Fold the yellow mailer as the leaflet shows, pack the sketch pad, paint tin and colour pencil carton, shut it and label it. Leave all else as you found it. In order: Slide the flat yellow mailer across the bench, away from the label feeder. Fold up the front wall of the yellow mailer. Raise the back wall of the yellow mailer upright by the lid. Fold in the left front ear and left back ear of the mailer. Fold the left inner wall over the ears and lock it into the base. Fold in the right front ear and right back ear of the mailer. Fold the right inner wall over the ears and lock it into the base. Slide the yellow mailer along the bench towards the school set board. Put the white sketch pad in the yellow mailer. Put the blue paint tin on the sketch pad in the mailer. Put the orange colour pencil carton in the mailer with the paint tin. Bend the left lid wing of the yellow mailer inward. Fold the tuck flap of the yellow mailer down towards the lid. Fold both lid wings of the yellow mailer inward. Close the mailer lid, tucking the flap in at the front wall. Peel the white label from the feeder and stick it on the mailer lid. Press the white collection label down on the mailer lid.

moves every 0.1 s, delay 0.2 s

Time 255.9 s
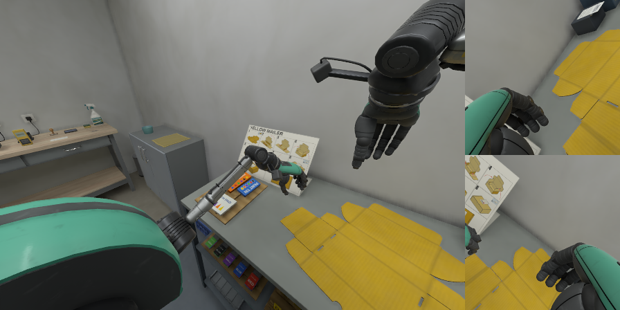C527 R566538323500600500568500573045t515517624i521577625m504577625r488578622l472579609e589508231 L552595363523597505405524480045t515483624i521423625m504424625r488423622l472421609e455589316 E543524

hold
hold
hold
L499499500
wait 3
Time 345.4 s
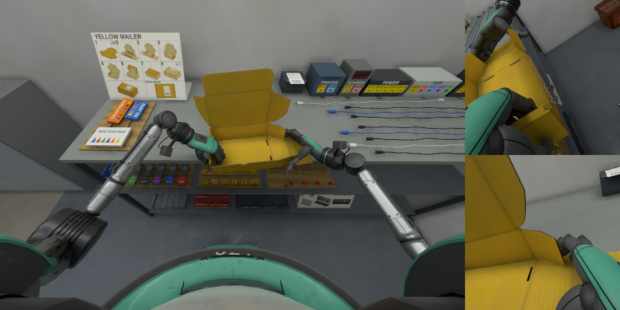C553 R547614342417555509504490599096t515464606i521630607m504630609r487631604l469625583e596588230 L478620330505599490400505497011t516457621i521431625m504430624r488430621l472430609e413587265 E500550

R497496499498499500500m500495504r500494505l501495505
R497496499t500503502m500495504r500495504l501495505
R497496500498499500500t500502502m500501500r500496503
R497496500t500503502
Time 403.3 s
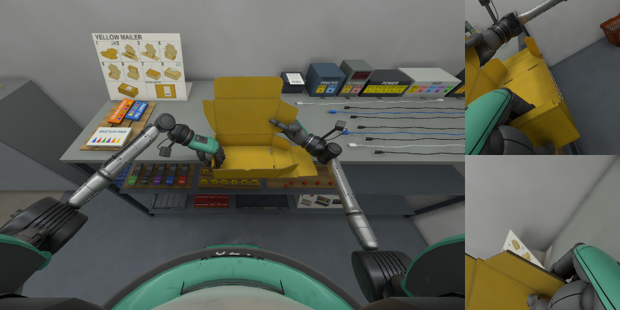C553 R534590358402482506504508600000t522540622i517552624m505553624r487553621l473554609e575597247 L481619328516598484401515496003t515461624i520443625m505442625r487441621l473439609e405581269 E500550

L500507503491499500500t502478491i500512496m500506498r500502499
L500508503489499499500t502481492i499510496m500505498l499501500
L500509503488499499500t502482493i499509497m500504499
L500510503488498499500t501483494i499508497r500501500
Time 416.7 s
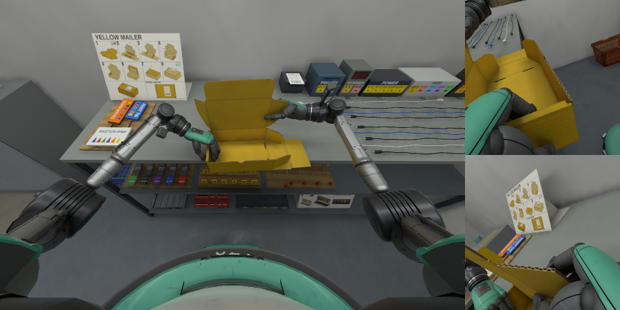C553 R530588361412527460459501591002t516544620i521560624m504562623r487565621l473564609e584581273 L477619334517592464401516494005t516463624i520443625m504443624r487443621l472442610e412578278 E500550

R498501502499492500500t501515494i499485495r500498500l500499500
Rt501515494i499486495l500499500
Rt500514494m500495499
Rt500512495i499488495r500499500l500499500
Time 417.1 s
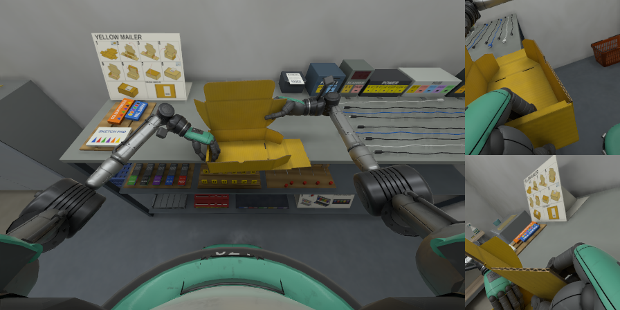C553 R530588361419527447445500584003t516542621i521558624m504561623r488563621l473563609e579573283 L477620334517592464401516494005t516463624i520443625m504443624r487443621l472442610e412578278 E500550

R499502501t500511496i499489496m500496499
Rt500509497
Rt500508497i500490497
hold
R499502501499501500500t499507498i500491497
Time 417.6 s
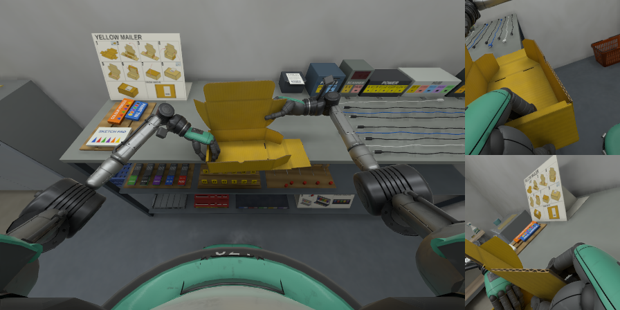C553 R530588361419527447445500584003t516541622i520558624m504561624r488562621l473562609e579573284 L477619334517592464401516494005t516463624i520443625m504443624r487443621l472442610e412578278 E500550

R500502501499506500500t499506498m500497499 L498509499493499501500
R501502500499513499500t499506498i500492497 L499506499496499500500
R501502499500517499500t499507498i500491497m500496499 L499503499497499500500
R501501497500518500500i499492497m500497499 L500500499498500500500
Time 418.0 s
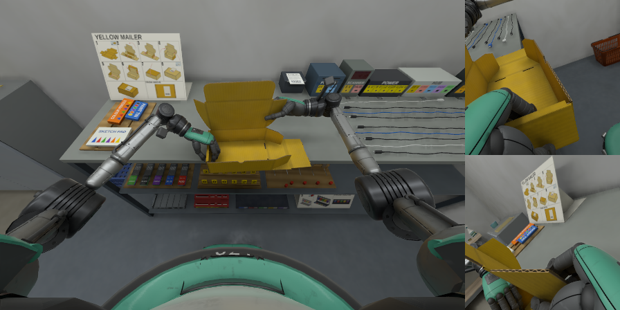C553 R530588361417527452450500587003t516540622i521557624m504560624r488562621l473562609e580575282 L477619334517592464401516494005t516463624i520443625m504443624r487443621l472442610e412578278 E500550

R501500497500517500500t500505498 L500499499498501500500
R501500497500517500500t500504499i499493498e514512469 L499500499498502499500
R500499497500518500500t500502499i500494498 L499500499498502499500
R500500496500518500500t500502500i500495499r500501501 L499500498499502500500
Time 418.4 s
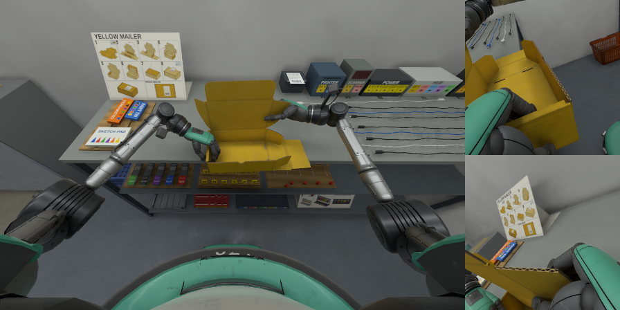C554 R530588360408528473472501596001t515541622i520556624m504558623r488562621l473562609e585583268 L477619333516592465401515496005t516463624i520443625m504443624r487443621l472442610e412578277 E500550

R500500497500517500500i500496499 L499500498499502500500
R500500497500516500500t501502500i500497499m500500501 L499500498499503500500
R500499498500511501500t501501500i500499500r500499500 L499500498499503500500
Rt501500500m500501502 L499501498499503500500
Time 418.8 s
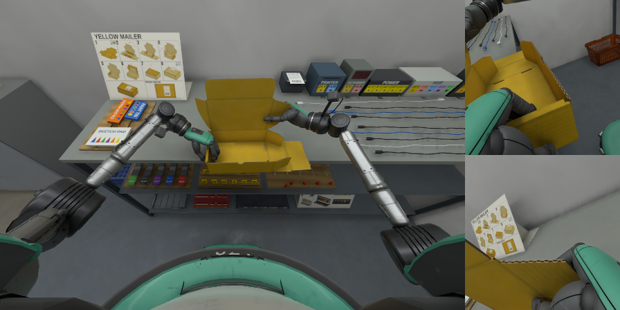C553 R530588360404528496496501600001t514540623i521555624m504557623r488563622l473562609e590586256 L476619333515592463401516499005t516462624i520442625m504442624r487443621l472443610e412578278 E500550

Rt501499500i501500500
Rt501498501
hold
Ri500502500
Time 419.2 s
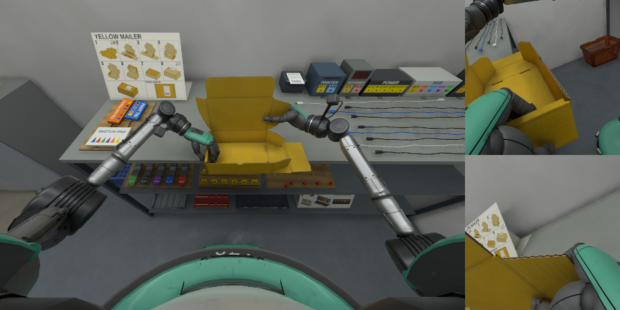C553 R530588360404527503503501600003t515539623i521555625m504558625r488562621l473562609e591587252 L476619333514592463401516502005t516462623i520442625m504442624r487443621l472443610e413577278 E500550

Rt500499500i499503501
Rt500497500i499503501r500497500
hold
R500499498i500501500r500498500 Lt500487495i500509497m500504499
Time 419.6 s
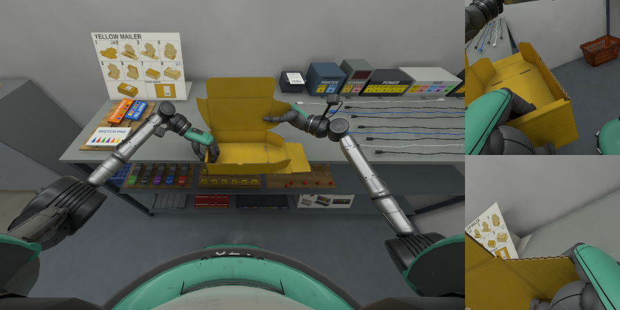C553 R530588360404527503503501600006t515537624i521557625m504558625r488562621l473562609e591587252 L476619333514592463401516502005t516462623i520442625m504442624r487443621l472443610e413577278 E500550

R500499497
R500499498
hold
hold
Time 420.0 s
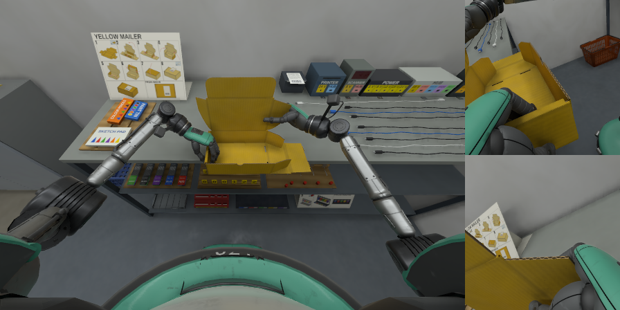C553 R530588359404527503503501600009t515535624i521559625m504558625r488559621l473562609e591587251 L476619333514592463401516502005t516462624i521442625m504443625r487443621l472443610e413577278 E500550

R500501503496499500500t500504500i500495500m500495500r500495500l500496500 L500503500497497500500
R499502505492499500500 L499507500495494501500
R499502506489499500500t500504500i500495500m500495500r500495500l500495500 L499510501493493501500
R499503507489499499500t500501500i500496500m500499500r500499500l500495500 L497512501492492501500i500507498
R498504508489499499500t501511496i500495498m500498499r500497499l500497500 L497513501
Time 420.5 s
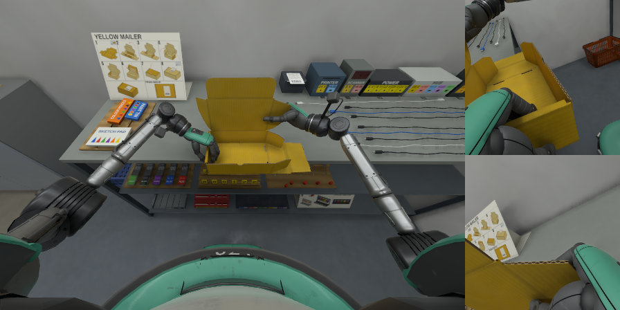C553 R530588360404527501502506600003t515537624i521555626m504555625r487556622l473559609e592586253 L476619333515591462401516499005t516463624i521443625m504443625r487443621l472443610e413578278 E500550

R498505509489499500500t503523490i499490495m501495497r501496498l500499500 Lt501484495i500505498m500502499
R498505509488499500500t503531485i499487493m501493496r501495498l500498499
R498505508489499500500t503529486i499488494l500497499
R498504506492499499500i499487494m500492496
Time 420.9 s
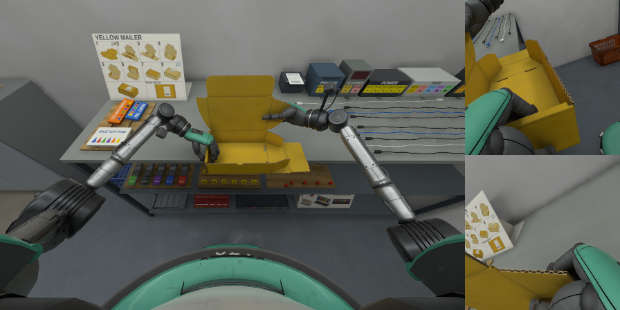C553 R529588363404527495501520598000t516538624i521551624m504554625r487556622l473557610e592584259 L476620334516592463401515495005t515465624i521445624m504444624r487444621l472443610e412578278 E500550

hold
R498504502498500500500
hold
hold
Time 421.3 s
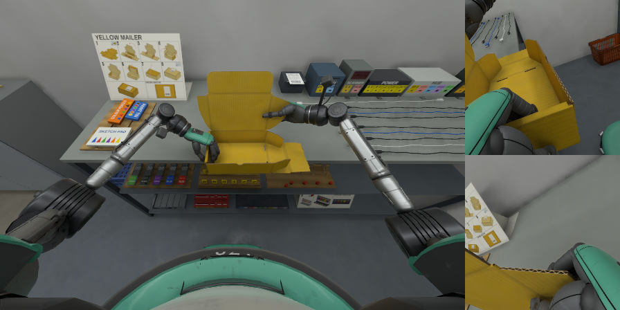C553 R529588365404527492500529596000t515539624i519551624m504554625r488556622l473557609e592582263 L476619334515592463401515495005t516465624i521445624m504444624r487444621l473443610e412578278 E500550

Rt501515494i501493497m500496498r500497499l500499500
Rt500501500i501500500m500499500r500500501l500501500
Rt500499500i500501500m500501500r500501500
Rt500499500i499502500m500502500r500502500l500502500
Rt500499499i499503500m500503500r500503500
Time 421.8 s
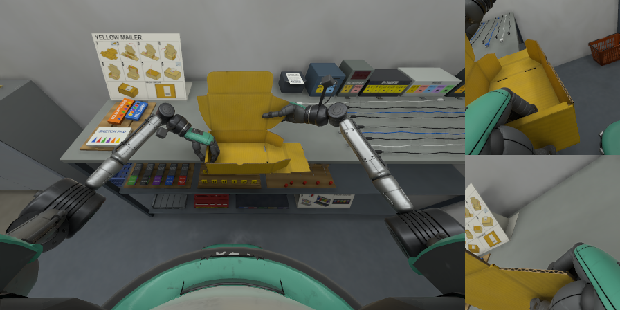C553 R529588365404526492500529596000t515538624i520551624m504554625r487556622l473557609e592582263 L476619334515592463401515495005t516465624i521445624m504444624r487444621l473443610e412578278 E500550

Rt500499499i499503500m500503500r500503500l500502500
Rt500492500i500509501m500509500r500508499l497510500
Rt500485500i501515501m500508499r500512499l499514499
Rt500482500i502519501m500512500r500515500l499515500
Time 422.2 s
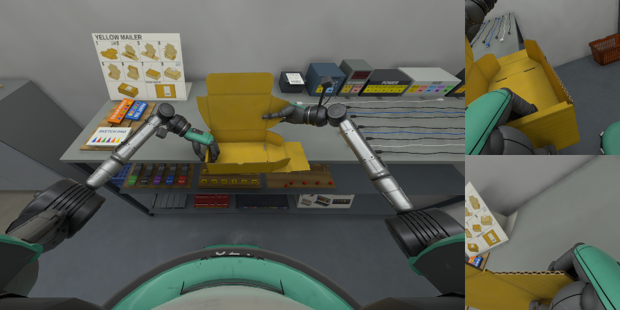C553 R529589364404526492500530596005t515535624i519554624m504557625r488560622l474560610e592582263 L476619334516592463401515495005t516464624i521444624m504444625r487443621l473443610e412578278 E500550

Rt500483500m500514500l500516500
Rt500484500i501518500m500517501r500513500l500517500
Rt500483501i501520500m500519501r500517500l501513499
Rt500484500i500518500m500521500r500517501l501511497
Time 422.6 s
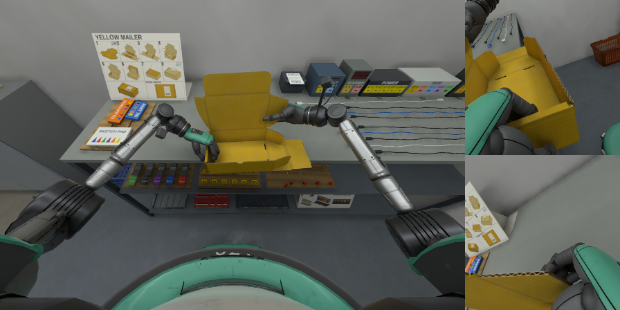C553 R529589364404526492500530595040t515517624i520573625m504571625r488575622l472579610e592582263 L476619334517592463401516494005t516463624i521444625m504443625r487443621l473442610e412578278 E500550

R500501503t500487500i500518499m500520500r500520500l500510496
R517501500503500498500t500484497i500515497m500519498r500516498l499515492
R541502496508500496500t500482494i500517494m500513497r500514496l499516490
R555505491511500494500t500483491i500515492m500517491r500518490l499516489
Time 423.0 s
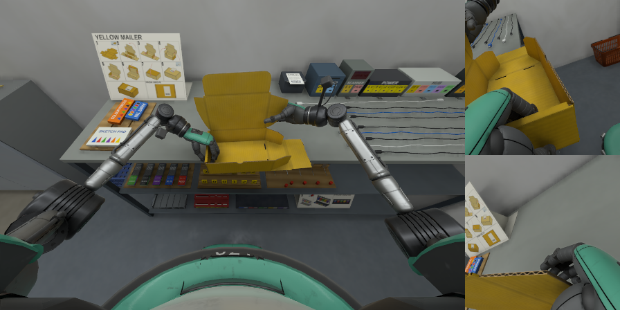C553 R529589364404526492500530595085t515496624i521597626m504597626r487597623l473596607e592582263 L476619334517592464401516494005t516463624i521444625m504443625r487443621l473442610e412578278 E500550

R554510486513500493500t501483489i500519488m500519487r500519488l498516486
R541520479515500490500t499485489i500517488m500519487r500518487l497516485
R528532470517500488500t499489491i500510492
R517541463518499485500i500505495r500506495
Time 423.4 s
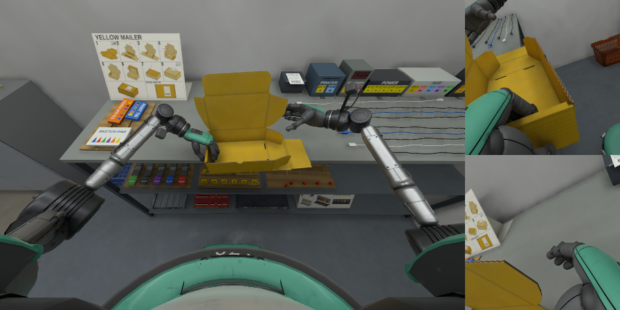C553 R548591360406534496502516599096t516474616i521618616m504619617r487619613l472615595e598581254 L476619334517592464401516494005t516463624i521444625m504443625r487443621l473442610e412578278 E500550

R512544461518499485500t500498497
R507533471513500488500
R503517487
hold
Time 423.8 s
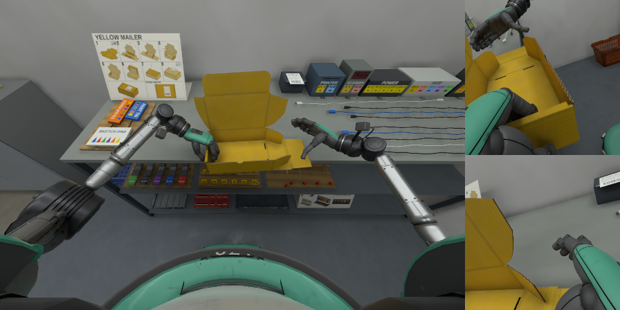C553 R557605346415551507502490600096t515464607i521629607m504630609r487631605l470624585e600584235 L476619334517592464401516494005t516463624i521444625m504443625r487443621l473442610e412578278 E500550

hold
hold
hold
hold
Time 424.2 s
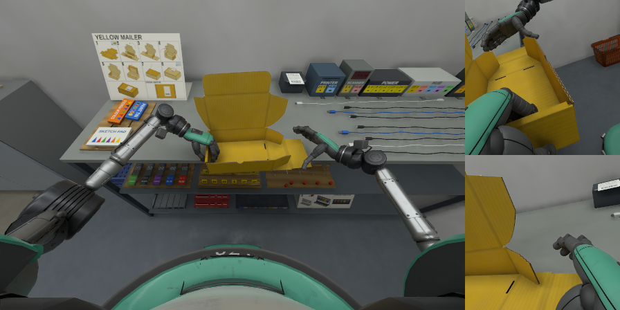C553 R558610342417555510502485599096t515464606i521630607m504630609r487631604l470624585e599585230 L476619334517592463401516494005t516463624i521444625m504443625r487443621l473442610e412578278 E500550

R498502504
R498502505
R498502505500500500500
hold
hold
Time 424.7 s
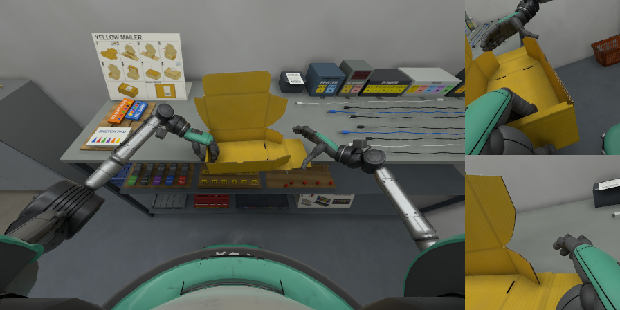C553 R558610343417555509501485599096t515464606i521630607m503630609r487631604l470624585e599586231 L476619334517592464401516494005t516463624i521444625m504443625r487443621l473442610e412578278 E500550

R500501502
R499501502500500500500
R489504500503500500500 L496512500491498502500
R478508498506500500500 L496512500491498503500
R470509498506500500500 L496513500492498504500
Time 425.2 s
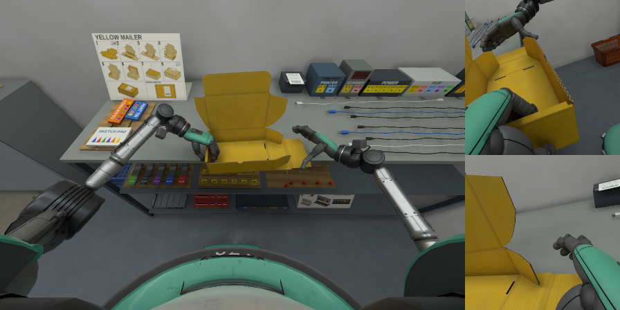C553 R557610343417555510502484599096t515464606i521630607m503630609r487631604l470624585e598586231 L476619334517592463401516494005t516463624i521444625m504443625r487443621l473442610e412578278 E500550

R470506501 L496513500492498504500
R479503503501500500500
R490502503 L496512500491498502500
hold
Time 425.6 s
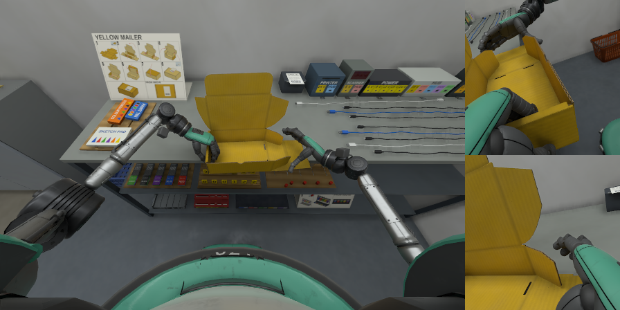C553 R546612342417554514501478597096t515464606i521630607m504630609r487631604l470624585e593589229 L476619334513592464401512493005t516463624i521443625m504443625r487442621l473442610e412578278 E500550

hold
L495512500492498501500
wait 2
Rt500500501i500499501
Rt500504505i500494506m500497502r500499501
Rt502510510i500486512m500494506r500494505l500499502
Rt501517513i500480514m500484512r500488511l501492508
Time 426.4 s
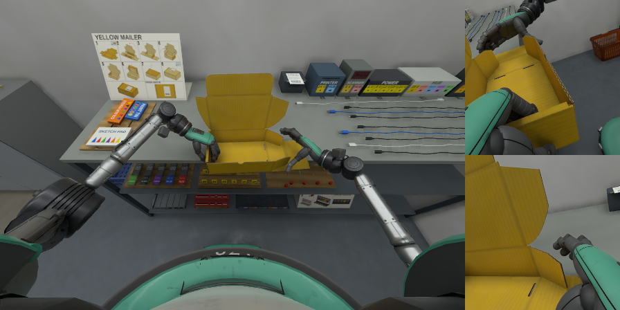C553 R545613342417554514502477597096t515464606i521630607m503630609r487631604l470624585e592590229 L476619334512592463401511493005t516463624i521443625m504443625r487442621l472442610e412578278 E500550

Rt498518511i500483511m500482513r500484512l501488512
Rt500514506m500488508r500483511l501487512
Rt500508503i500492503m500491504l501491508
Ri500495502m500494502r500493504
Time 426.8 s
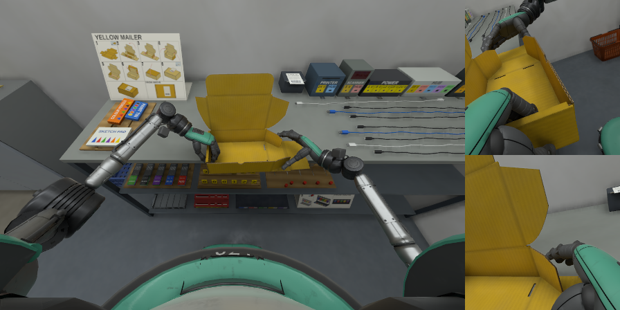C553 R545613342417554514502477597096t515480620i521612621m504616620r487619615l471617593e592590229 L476619334512592463401511493005t516463624i521443625m504443625r487442621l472442610e412578278 E500550

Rt500502501i500495502l501495503
Rt500502501
R496501503t500505502i500496502m500495501r500496500l500497502
R488500505497498499500t500511503i500495502m500497501r500492500l499496502
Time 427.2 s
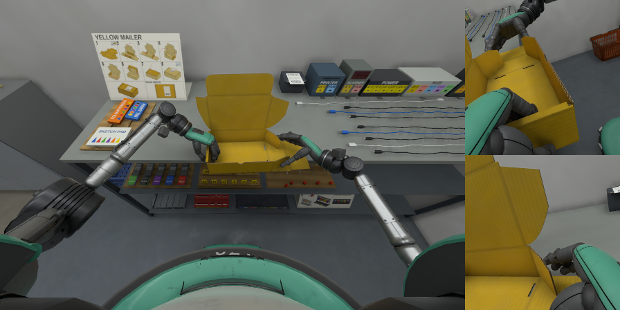C553 R545613342417554514502477597096t515487623i521606624m504606625r487607622l472605602e592590229 L476619334512592463401511493005t516463624i521443625m504443625r487442621l472442610e412578278 E500550

R479500506495496499500t500512503
R474499505496496500500t501508502i500496501r500496500l500498501e503498514
R472500504t501505501
R471501502499499500500t502503501m500499500r500503500l500502499
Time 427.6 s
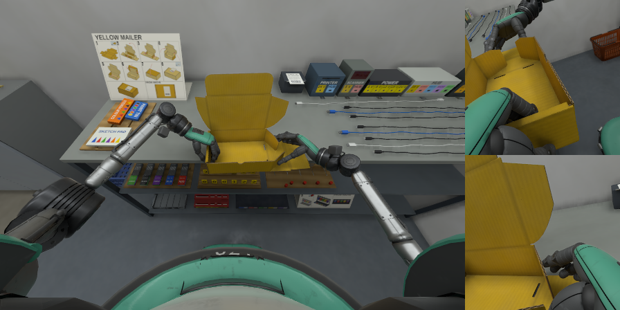C553 R542612343417555510499480598091t514495625i521600626m504603626r487600622l472599605e593589232 L476619334512592463401511493005t516463624i521443625m504443625r487442621l472442610e412578278 E500550

R471501501t502503501i500502500
R471501500t503505501i501501500
R471501501t502505501i501500500m500499500
R472500501t502504500
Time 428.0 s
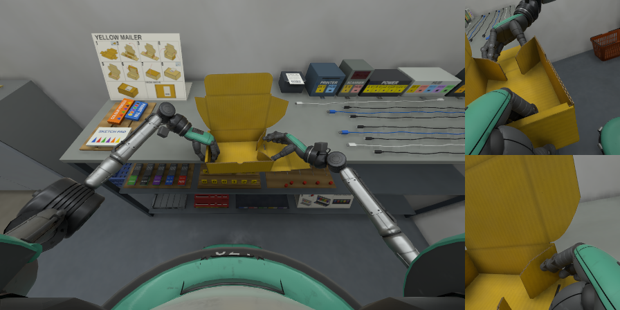C553 R532612343417555507497482598083t513501626i520596627m504603626r487601622l472600604e592590234 L476619334512592463401511493005t516463624i521443625m504443625r487442621l472442610e412578278 E500550

R476500501i500499500
R485501501t501498500
Rt500494500i500501500
Rt500492499i500503499
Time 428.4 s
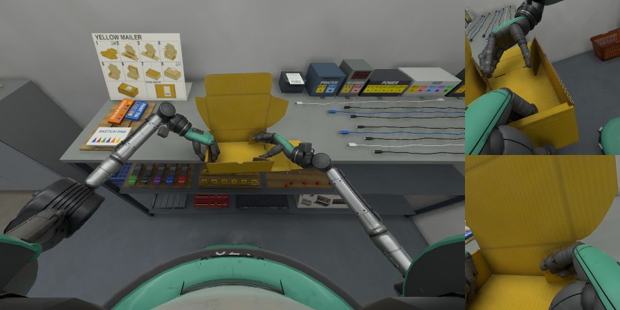C553 R521612342417555507497482598076t515507627i521595627m503601626r487602622l472601604e589592236 L476619334513592463401511493005t516463624i521443625m504443625r487442621l472442610e412578278 E500550

hold
Rt500498500i500500499
Rt500503500i500500499m501499500
hold
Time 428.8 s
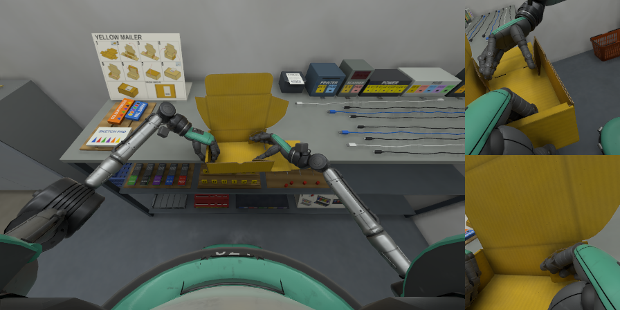C553 R520612342417555507497482598082t515501626i521595627m503601626r487602622l472601604e588592236 L476619334513592463401511493005t516463624i521443625m504443625r487442621l472442610e412578278 E500550

Rt501501500i500503499
Rt501497500i500505499m500501500
R503501503t501495499i500507498
R514501503t500494499m500502499
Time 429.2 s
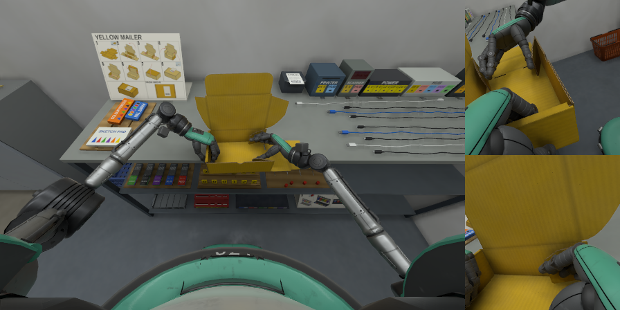C553 R520612342417555507497482598076t515504627i521591628m504600626r487602622l472601604e588592236 L476619334513592463401511493005t516463624i521443625m504443625r487442621l472442610e412578278 E500550

R525501503t500497499
R530501503499500500500t500497500
R530501504497500500500t500497499i500505498
R530500504495500500500
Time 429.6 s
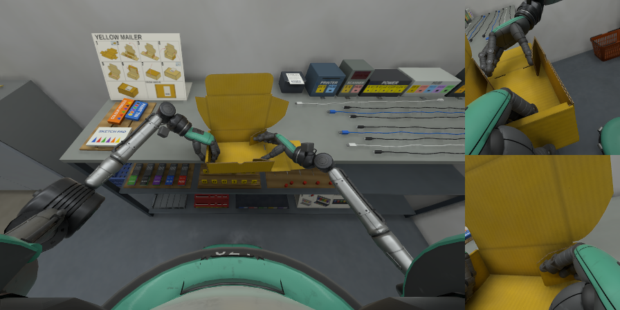C553 R525612343417555507497482598082t515500626i521594628m504600625r487602622l472601604e591591235 L476619334512592463401511493005t516463624i521443625m504443625r487442621l472442610e412578278 E500550

R529498504494499500500t500499500
R529498504493500499500t500494499i501507498
R526497505494500499500
R516499504496500500500
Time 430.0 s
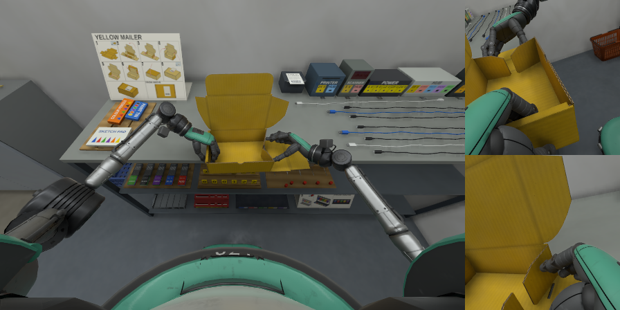C553 R538612343417555504497487599085t515497625i520594627m504601625r487602622l472601604e595588235 L476619334512592463401511493005t516463624i521443625m504443625r487442621l472442610e412578278 E500550

hold
hold
hold
hold
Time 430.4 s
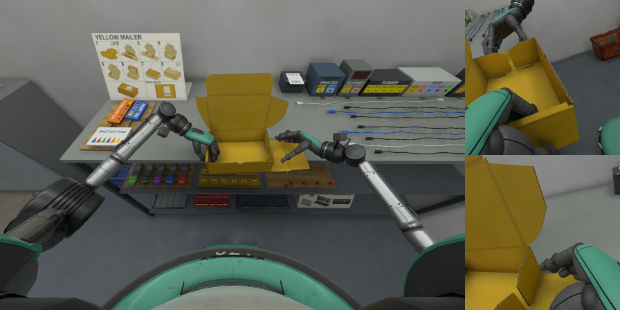C553 R545611343417555501497493600091t515492624i521596627m504601625r487602622l472601604e598585236 L476619334512592463401511493005t516463624i521443625m504443625r487442621l472442610e412578278 E500550

R514503491500502503500t500503500i500504498m500495500r500496500l500501500
R530504481500503506500t500509500i500498498m500490500r500491500l500496502
R539505474500504507500t500511500i500496498m500487500r500488500l500493504
R539504475500504508500t500510499i500495498m500494500r500489500l500490504
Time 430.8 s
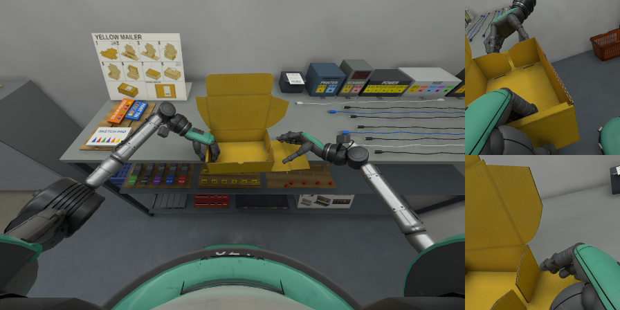C553 R548611341415553503499493600088t515495625i521596627m504599625r487599622l472601604e599585234 L476619334512592463401511493005t516463624i521443625m504443625r487442621l472442610e412578278 E500550

R538504475500504508500t500503499m500495500r500495500l500496502
R538504475501504508500t500503500i500494500m500497500r500497500l500497501
R538504475501504508500t500505500i500496500r500499500l500497501
R536506476500504508500t500502500
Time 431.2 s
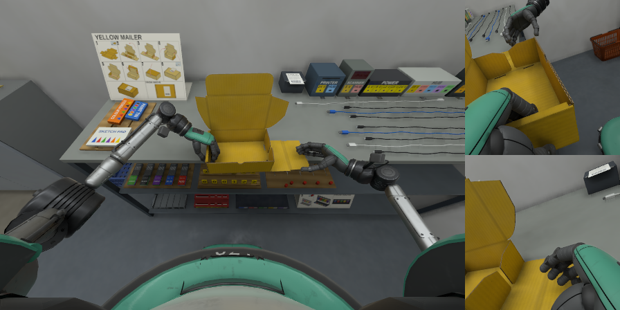C553 R564612330410544508505492600070t515505624i521591625m504588625r488588622l472592608e598585221 L476619334512592463401511493005t516463624i521443625m504443625r487442621l472442610e412578278 E500550

R528515482500503506500i500499500
R519527489500502504500
R509538497
R499541500
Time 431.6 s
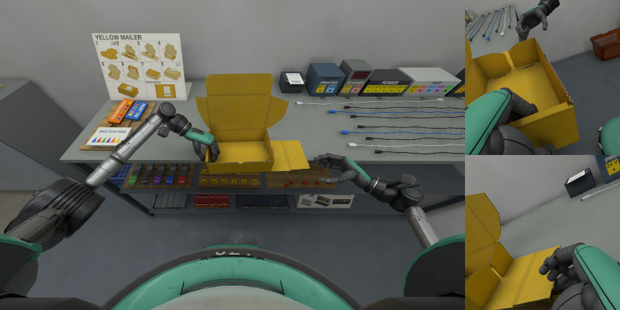C553 R577615321407535514511491599064t515507624i521587625m504587625r488587622l472589609e594586213 L476619334512592463401511493005t516463624i521443625m504443625r487442621l472442610e412578278 E500550

R483530501
R470515501e491504496
R475504502e495501494
hold
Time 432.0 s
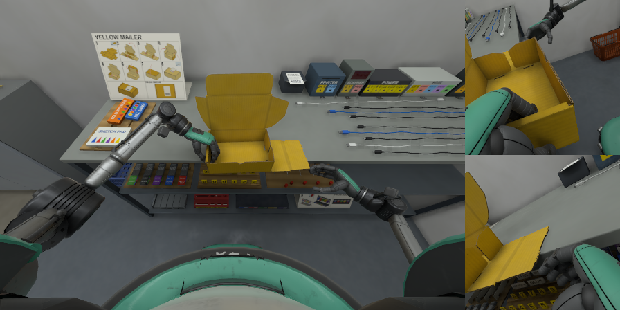C553 R574629320407534514512491599064t515507624i521587625m504587625r488587622l472589609e589590216 L476619334512592463401511493005t516463624i521443625m504443625r487442621l472442610e412578278 E500550

R498501502499500500500
hold
hold
R498489504502498497500
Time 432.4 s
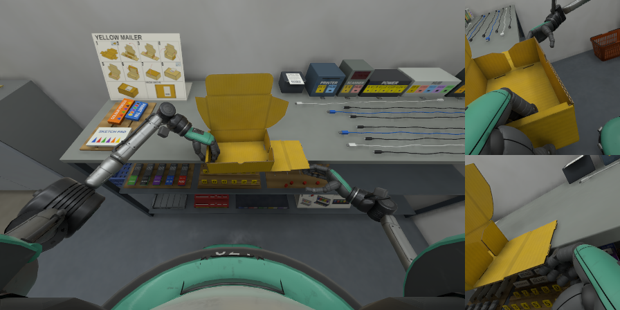C553 R570629320407534514511492599064t515507624i521587625m504587625r488587622l472589609e588590215 L476620334512592463401511493005t516463624i521443625m504443625r487442621l472442610e412578278 E500550

R497478507504497494500
R497471509507495491500
R498472508509494490500
R497475508511492489500i500499500
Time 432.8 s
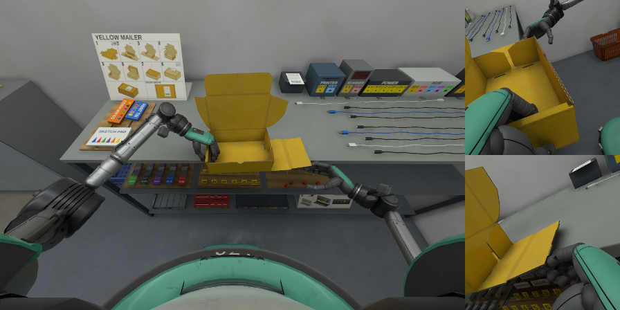C553 R569624321408538512508488599064t515507624i521587625m504587625r488587622l472589609e589589214 L476620334513592463401511493005t516463624i521443625m504443625r487442621l472442610e412578278 E500550

R496478509513490489500
R494480511515489489500
R493480512516488490500
R491482512516487491500i501501500
